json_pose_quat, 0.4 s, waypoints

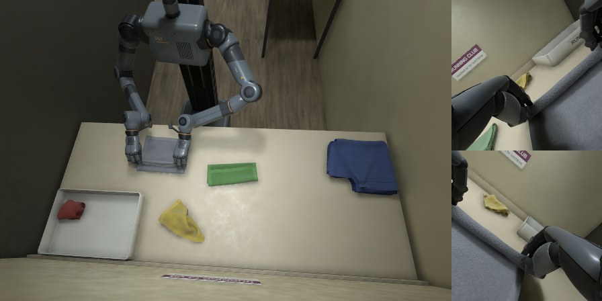R 623 -140 44, 39 7 -92, 91 13 39, 0, tips 18 45 120, 25 61 125, 6 59 125, -13 52 121. L 605 76 41, 39 0 -92, -92 2 -39, 0, tips 18 -46 120, 25 -60 125, 6 -58 125, -13 -52 121. Base. Camera 970 420 1196, -37 -10 -92, -16 99 -4
{"right": {"position": [0.623, -0.140, 0.044], "rotation": [0.126, 0.639, 0.742, 0.158], "gripper": 0.000, "thumb": [0.018, 0.045, 0.120], "index": [0.025, 0.061, 0.125], "middle": [0.006, 0.059, 0.125], "ring": [-0.013, 0.052, 0.121]}, "left": {"position": [0.605, 0.076, 0.041], "rotation": [0.142, -0.686, 0.700, -0.142], "gripper": 0.000, "thumb": [0.018, -0.046, 0.120], "index": [0.025, -0.060, 0.125], "middle": [0.006, -0.058, 0.125], "ring": [-0.013, -0.052, 0.121]}, "base": [0.000, 0.000, 0.000]}

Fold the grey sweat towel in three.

{"right": {"position": [0.619, -0.140, 0.040], "rotation": [0.127, 0.639, 0.742, 0.159], "thumb": [0.021, 0.068, 0.107], "index": [0.023, 0.038, 0.115], "middle": [0.006, 0.048, 0.120], "ring": [-0.013, 0.053, 0.121]}, "left": {"position": [0.601, 0.075, 0.037], "thumb": [0.022, -0.072, 0.106], "index": [0.023, -0.037, 0.115], "middle": [0.006, -0.048, 0.119], "ring": [-0.013, -0.053, 0.121]}, "base": [0.000, 0.000, 0.001]}
